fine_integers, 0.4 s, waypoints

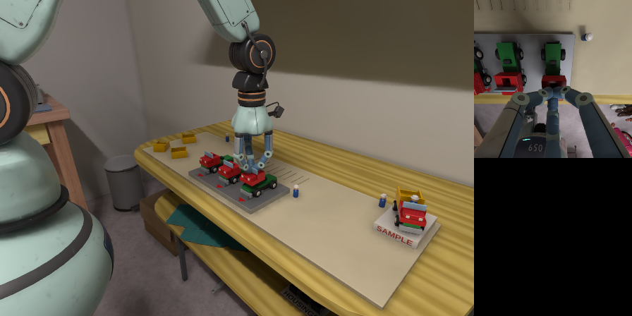R 404 -90 102, 1 0 -100, -50 -87 0, 0, tips 0 -7 146, 6 3 146, -9 5 147. Base. Camera -1 -508 384, 59 69 -41, 75 -66 -2
40446,-8966,10205,-30351,8064,-120,22,0,-712,14607,642,346,14610,-873,472,14658,0,0,0

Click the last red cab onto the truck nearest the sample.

40364,-8800,9452,-30286,8322,-122,0,0,287,14075,-725,-159,13800,801,-504,13552,-48,31,-2
